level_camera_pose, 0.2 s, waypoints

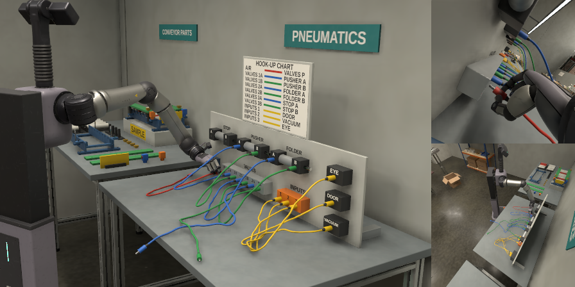R 16 586 1945, 50 84 -19, 36 -41 -84, 3, tips 16 27 91, 15 47 92, 5 37 53, -8 36 47. Base. Camera 1488, 0 23 97, 100 -1 0
R504646736550584481536459416003t500500500i500500500m500500500r500500500 B500500500

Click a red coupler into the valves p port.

R504647737550585483541459418000t500513494i503488492
